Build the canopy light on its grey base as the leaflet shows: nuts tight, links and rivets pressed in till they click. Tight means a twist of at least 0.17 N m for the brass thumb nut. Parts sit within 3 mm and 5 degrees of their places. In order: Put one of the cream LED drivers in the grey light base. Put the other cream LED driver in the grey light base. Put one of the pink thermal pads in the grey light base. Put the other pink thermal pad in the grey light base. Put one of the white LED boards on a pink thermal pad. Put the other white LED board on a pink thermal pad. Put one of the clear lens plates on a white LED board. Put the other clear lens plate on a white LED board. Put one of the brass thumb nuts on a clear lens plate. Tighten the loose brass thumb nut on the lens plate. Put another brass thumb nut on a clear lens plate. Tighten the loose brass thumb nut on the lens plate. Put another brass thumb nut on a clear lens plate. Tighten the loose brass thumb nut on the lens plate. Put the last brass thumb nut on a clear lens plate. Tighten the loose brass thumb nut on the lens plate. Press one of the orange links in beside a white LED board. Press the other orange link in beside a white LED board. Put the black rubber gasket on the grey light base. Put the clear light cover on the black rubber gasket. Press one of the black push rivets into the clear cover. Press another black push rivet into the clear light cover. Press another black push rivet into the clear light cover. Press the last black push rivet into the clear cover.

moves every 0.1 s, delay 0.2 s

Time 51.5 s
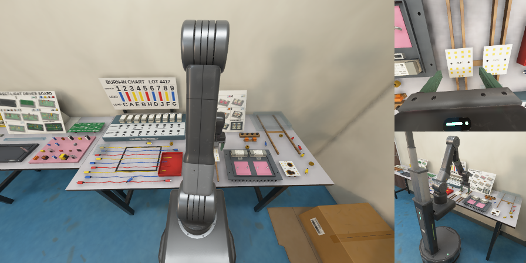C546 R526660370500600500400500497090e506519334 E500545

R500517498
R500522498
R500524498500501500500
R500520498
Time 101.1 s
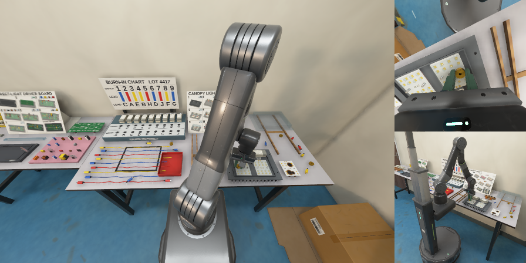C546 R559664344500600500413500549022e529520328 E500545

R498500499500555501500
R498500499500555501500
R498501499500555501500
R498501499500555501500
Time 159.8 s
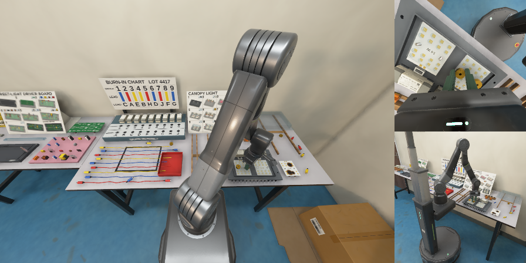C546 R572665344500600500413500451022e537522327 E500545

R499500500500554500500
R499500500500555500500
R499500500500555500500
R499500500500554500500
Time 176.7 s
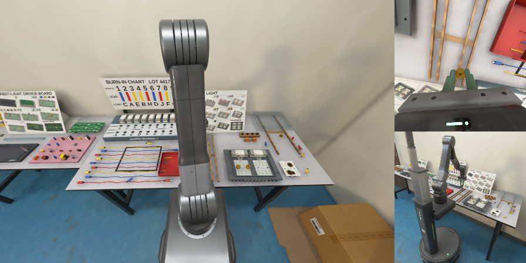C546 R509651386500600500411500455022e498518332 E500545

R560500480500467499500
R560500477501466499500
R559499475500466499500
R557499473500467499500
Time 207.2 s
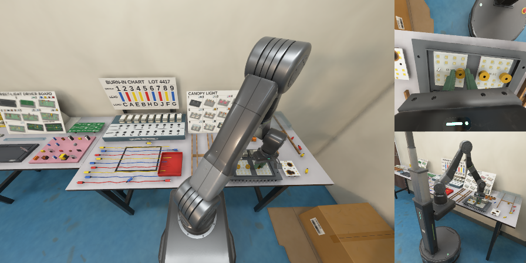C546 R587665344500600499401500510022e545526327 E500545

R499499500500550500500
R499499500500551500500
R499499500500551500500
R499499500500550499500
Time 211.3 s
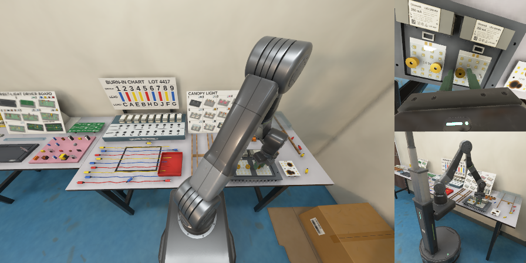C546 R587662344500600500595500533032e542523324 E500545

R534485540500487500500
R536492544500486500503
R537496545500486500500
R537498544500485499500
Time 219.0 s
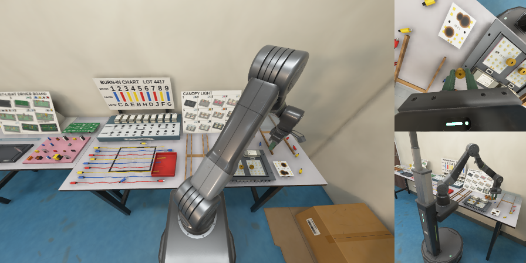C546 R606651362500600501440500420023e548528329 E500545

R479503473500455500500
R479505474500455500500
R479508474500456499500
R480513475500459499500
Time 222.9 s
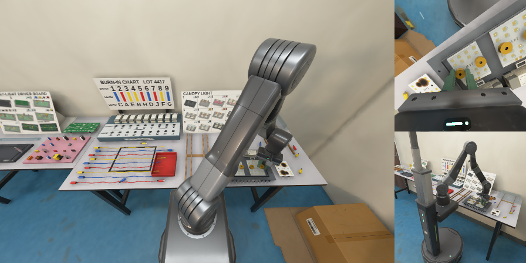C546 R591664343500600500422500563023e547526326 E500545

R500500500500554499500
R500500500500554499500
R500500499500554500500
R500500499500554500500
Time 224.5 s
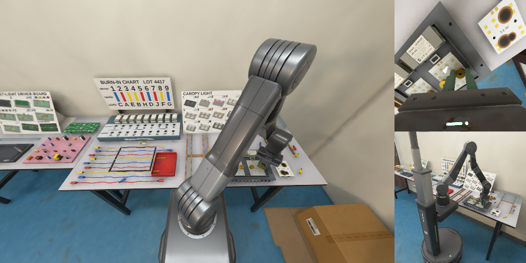C546 R591665343499600500580501440022e547526326 E500545

hold
R499499499500496500500
R499499500500477500500
R499500500500456500500
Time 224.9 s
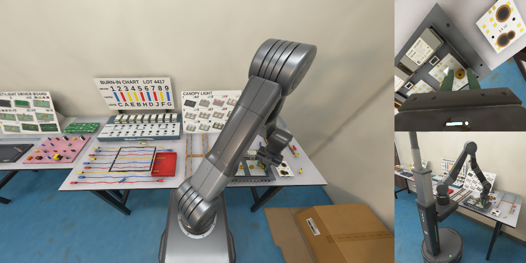C546 R591665343499600500581501441031e547526326 E500545

R499500499500447499500
R499499499500446499500
R499499500500446500500
R499499500500446500500
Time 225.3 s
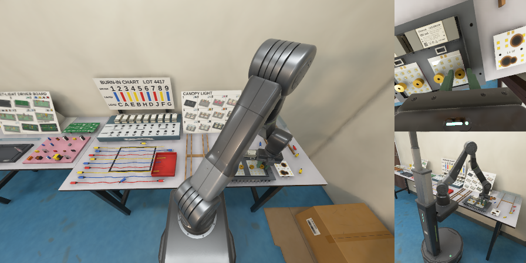C546 R591665343500600500600500503031e547526326 E500545

R499499499500446500500
R499499499500446500500
R499500500500446500500
R499500500500446500500
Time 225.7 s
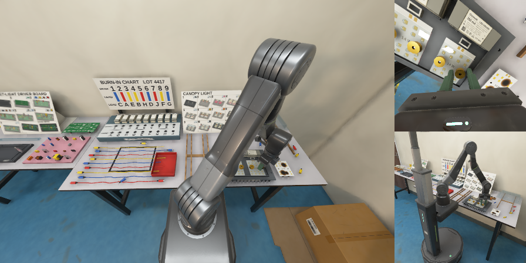C546 R591665343500600500565500576031e547526326 E500545

R499499500500446500500
R499499499500446500500
R499499499500446500500
R500499500500446500500
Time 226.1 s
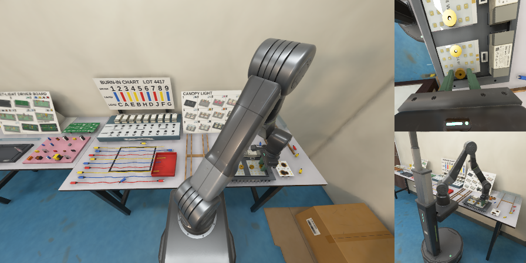C546 R591665343500600500487500599031e547526326 E500545

R500499500500446500500
R499500499500446500500
R499500499500446500500
R499499500500446499500
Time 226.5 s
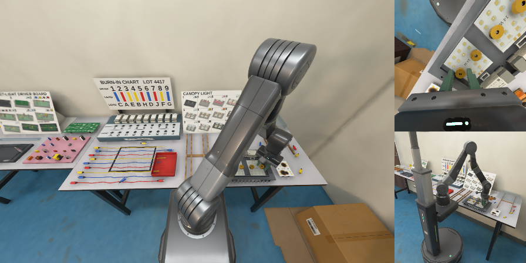C546 R591665343500600500418500557031e547526326 E500545

R499499500500446499500
R499499500500446500500
R499500499500446500500
R499500499500446500500
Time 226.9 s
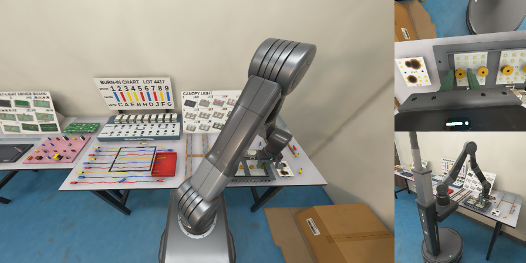C546 R591665343500600500403500477031e547526326 E500545

R499499500500446500500
R499499500500446500500
R499499499500446500500
R499499499501450500483
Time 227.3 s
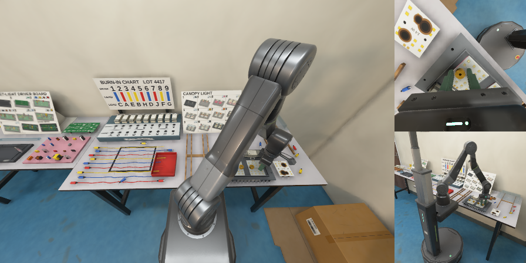C546 R591665343500600500461500408031e547526326 E500545

R499499500501469500500
R499499500500489499500
hold
hold
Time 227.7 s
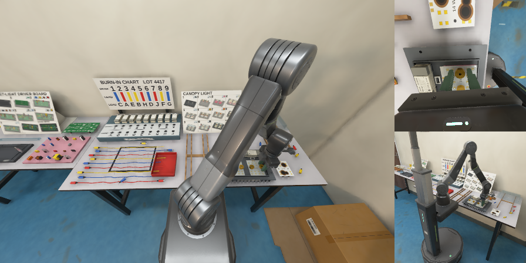C546 R591664343499600500509501400031e547526326 E500545

hold
R499500499500501500491
hold
R499500499500500500500
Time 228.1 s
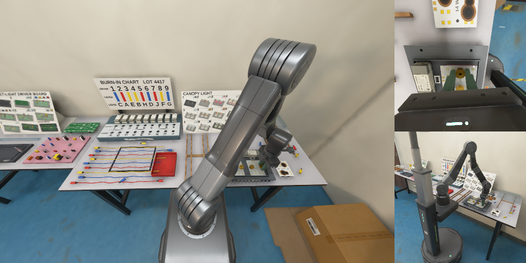C546 R591664343500600500509500400022e547526326 E500545

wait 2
R499500499500523500500
R499500499500546500500
R499500499500553500500
R499500499500554500500
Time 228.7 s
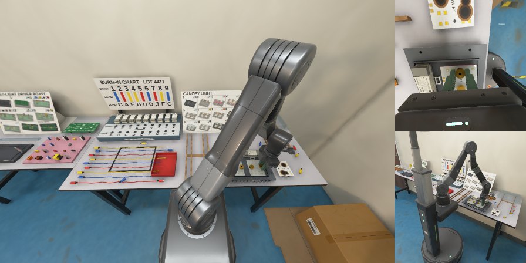C546 R591664343500600500484500401022e547526326 E500545

R499500499500555500500
R499500499500554500500
R499500499500554500500
R499500499500554500500
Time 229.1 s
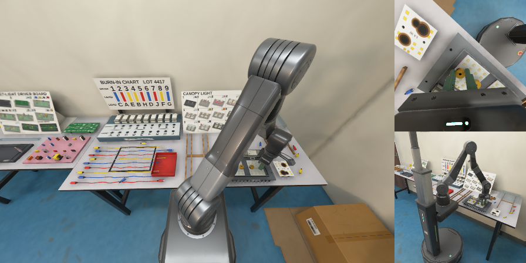C546 R591664343500600500416500446022e547526326 E500545

R499500499500554500500
R499500499500554500500
R499500499500554500500
R499500499501554500500
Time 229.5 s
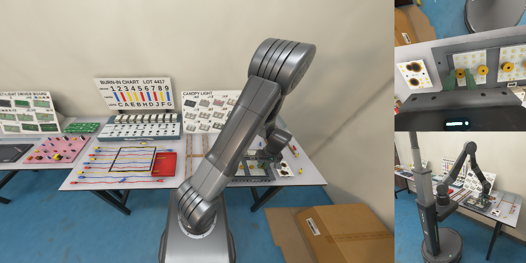C546 R591665343500600500403500526022e547526326 E500545

R499500499501555500500
R499500499500555500500
R499500499500554501500
R499500499500554500500
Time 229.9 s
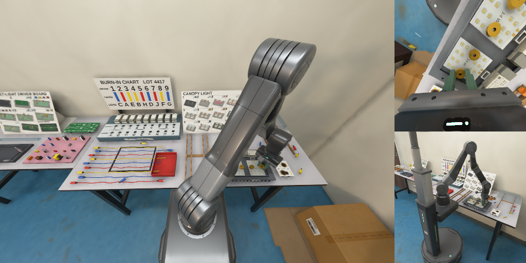C546 R591665343501600500455500589022e547526326 E500545

R499500499500554500500
R499500499500554500500
R499500499500554500500
R499500499500554500500
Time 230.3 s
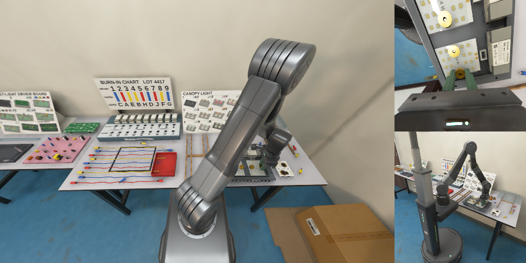C546 R591665343500600500536500593022e547526326 E500545

R499500499500554500500
R499500499500554500500
R499500499500554500500
R499500499500554500500
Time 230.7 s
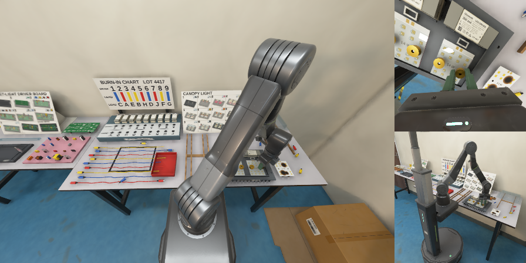C546 R591665343500600500593500536022e547526326 E500545

R499500499500554500500
R499500499500551500510
R499500499500531500509
R499500499500510500500
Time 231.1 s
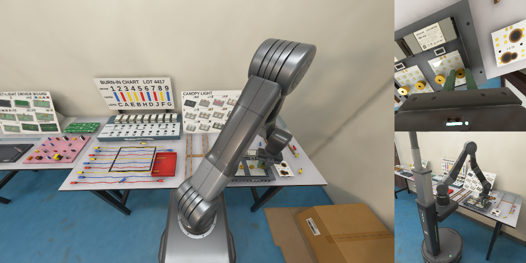C546 R591665343500600500590500456022e547526326 E500545

hold
hold
hold
R500499500500496500500
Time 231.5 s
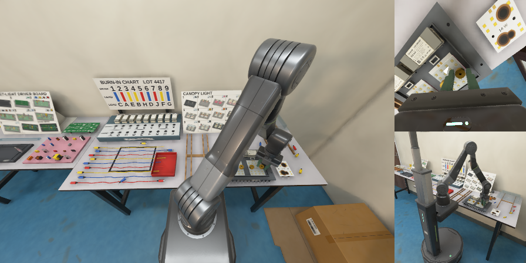C546 R591665343500600500580500440031e547526326 E500545

R500499500500477500500
R499499500500456500500
R499499500501447500500
R499499500501446500500
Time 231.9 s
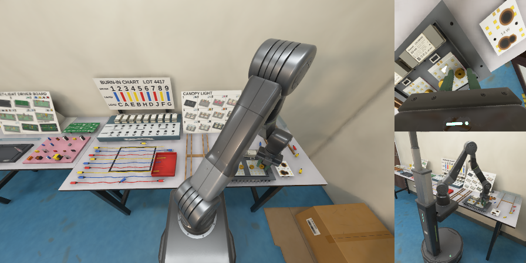C546 R591665343500600500592500462031e547526326 E500545

R499499500500446500500
R499500500500446499500
R499500499500446500500
R499499499500446500500
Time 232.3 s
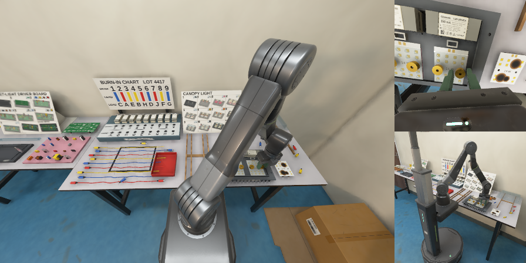C546 R591665343500600500590500543031e547526326 E500545

R500499500500446500500
R499499500500446500500
R499500500500446500500
R499500499500446500500
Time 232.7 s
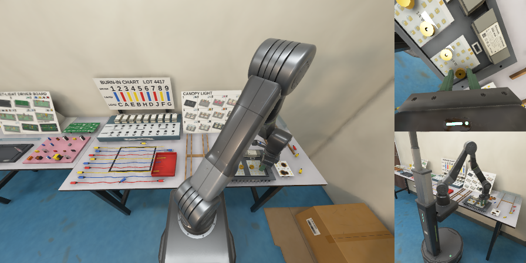C546 R591665343500600500529500596031e547526326 E500545

R499499499500446500500
R499499499500446500500
R500499500500446500500
R500500500500446500500
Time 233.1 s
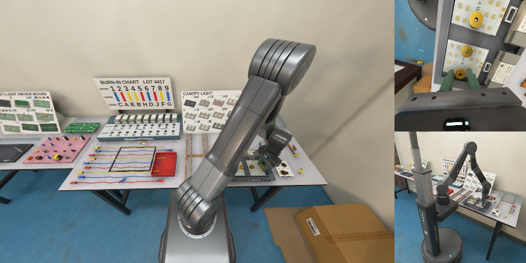C546 R591665343500600500448500585031e547526326 E500545

R499500500501446500500
R499499499501446500500
R499499499500446499500
R499499500500446499500
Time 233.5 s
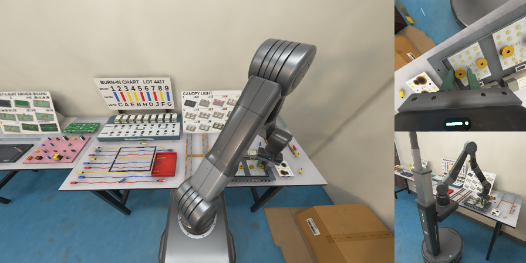C546 R591665343500600501402499519031e547526326 E500545

R499499500500446500500
R499500499500446500500
R499500499500446499500
R499499500500446499500
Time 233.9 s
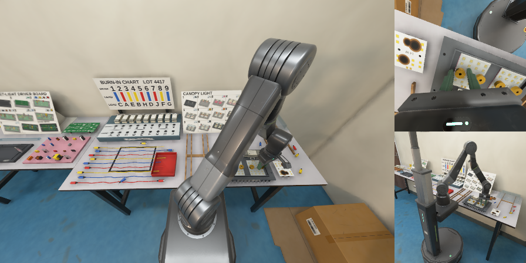C546 R591665343500600500420500440031e547526326 E500545

R499499500500446500500
R499499500500449500483
R500500500500469500500
R499500499500490500500
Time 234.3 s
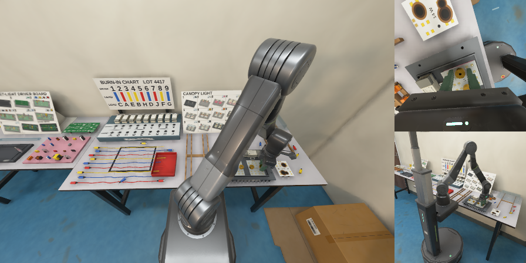C546 R591665343500600500491500400031e547526326 E500545

R499499499
hold
hold
R499499499500500500491
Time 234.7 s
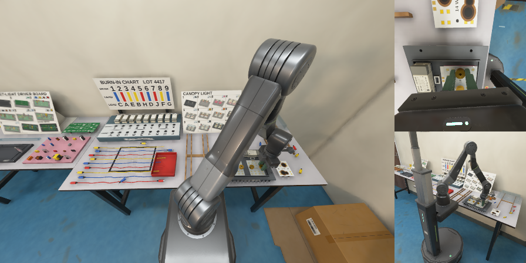C546 R591665343500600500509500400022e547526326 E500545

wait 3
R499499499500523500500
R499499499500547500500
R499499499500554500500
R499499499500554500500
R499499500500554500500
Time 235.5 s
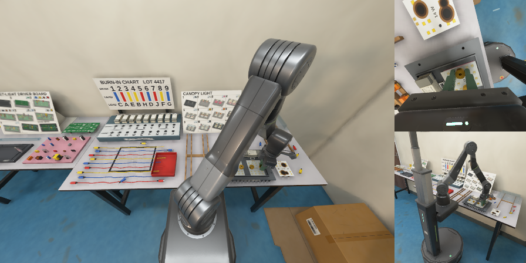C546 R591665343500600500454500411022e547526326 E500545

R499499500500554500500
R499499500500554500500
R499499500500554500500
R499499500500554500500
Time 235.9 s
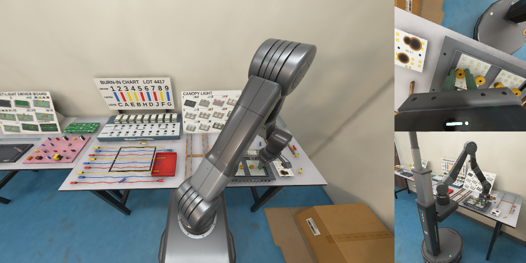C546 R591665343500600500403500474022e547526326 E500545

R499499500500554500500
R499499499500554500500
R499499499500554500500
R500499499500554500500
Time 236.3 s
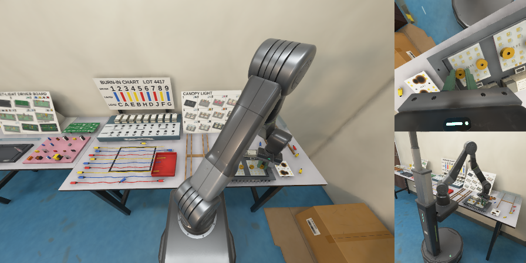C546 R591665343500600500416500554022e547526326 E500545

R500499499500554500500
R499499499500554500500
R499499499500555500500
R499499499500555500500
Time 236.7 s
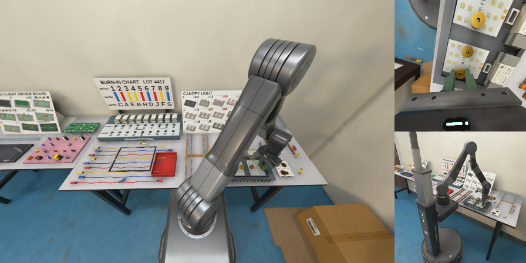C546 R591665343500600500484500599022e547526326 E500545

R499499499500554500500
R499499499500554500500
R499499499500554500500
R499499499500554500500
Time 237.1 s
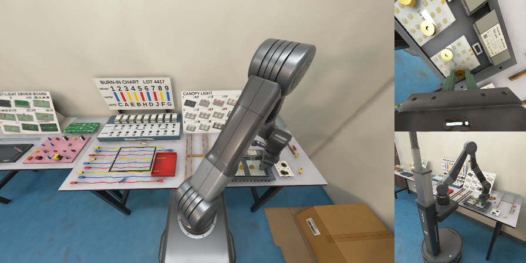C546 R591665343500600500563500578022e547526326 E500545

R499499499500554500500
R499499499500554500500
R499499499500554500500
R499499499500554500500
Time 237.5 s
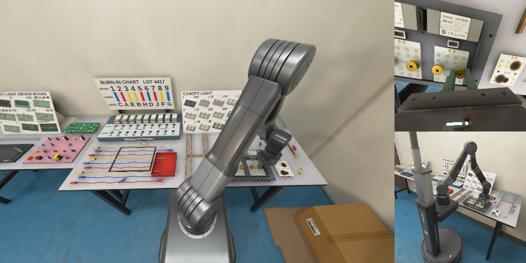C546 R591665343500600500600500506022e547526326 E500545

R499499499500551500510
R499499499501531500509
R499499499501510500500
hold
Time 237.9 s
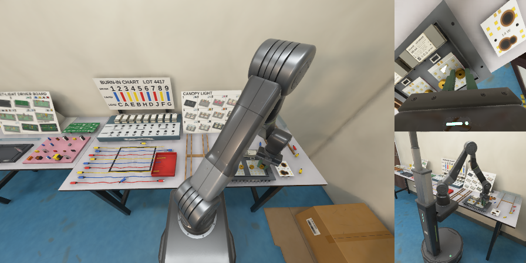C546 R591665343500600500581500441022e547526326 E500545

hold
hold
R499499500500496500500
R499499500500477500500
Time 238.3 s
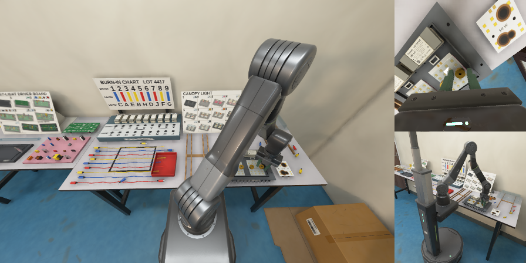C546 R591665343500600500580500440031e547526326 E500545

R500500500500456500500
R500500500500447500500
R499499499500446500500
R499499499500446500500
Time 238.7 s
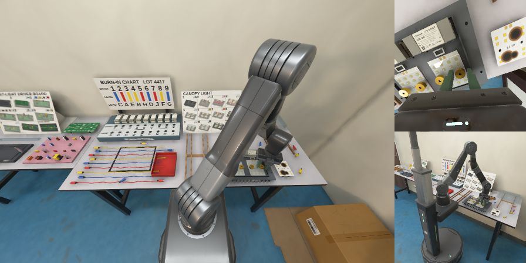C546 R591665343499600500600501492031e547527326 E500545

R499499500500446500500
R499500500500446500500
R499500499500446499500
R499499499500446500500
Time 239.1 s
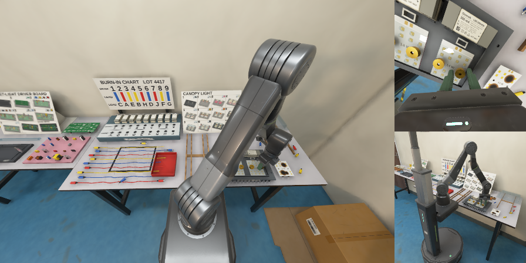C546 R591665343500600500573501569031e547527326 E500545

R499499500500446500500
R500499500501446500500
R499499499500446500500
R499499499500446500500
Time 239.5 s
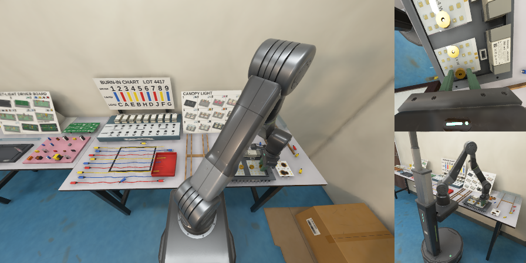C546 R591665343500600500498500600031e547526326 E500545

R499500500500446500500
R500500500500446500500
R499499500500446500500
R499499500500446499500
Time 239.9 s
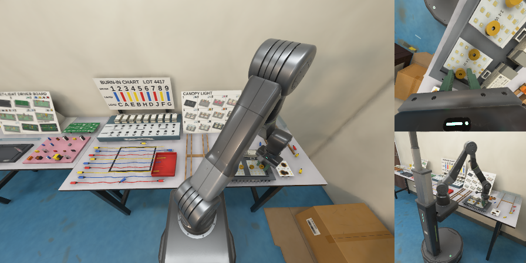C546 R591665343500600500418500557031e547526326 E500545

R499499499500446499500
R499500499500446500500
R499500499500446500500
R499499500500446500500
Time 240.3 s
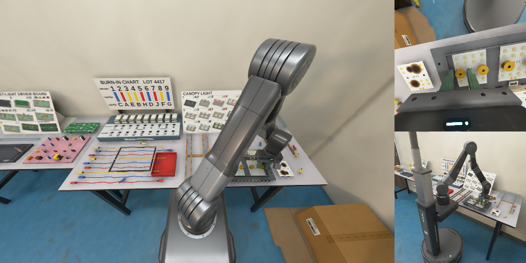C546 R591665343500600500403500477031e547526326 E500545

R499499500500446500500
R499499500500446500500
R499499499500446500500
R499499500501446500500
